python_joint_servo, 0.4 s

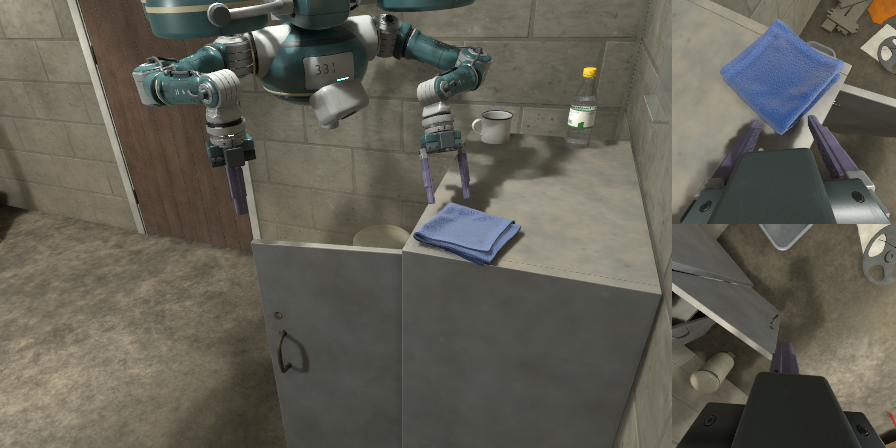R joints 86 56 -82 88 88 -95 32, 375 -289 1012, 0 0 -100, 0 -100 0, 0. L joints 64 48 -77 112 47 -72 55, 418 154 949, 48 -9 -87, -19 -98 0, 70. Torso joints 610. Camera 1237 -397 1435, -82 29 -49, 36 93 -7
right.servo_j([1.507, 0.981, -1.438, 1.539, 1.534, -1.650, 0.552])
right.gripper.move(0.000)
left.servo_j([1.114, 0.833, -1.349, 1.959, 0.826, -1.262, 0.967])
left.gripper.move(0.070)
torso.move(0.610)

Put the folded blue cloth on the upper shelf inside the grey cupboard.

left.servo_j([1.091, 0.815, -1.360, 1.884, 0.812, -1.189, 0.908])
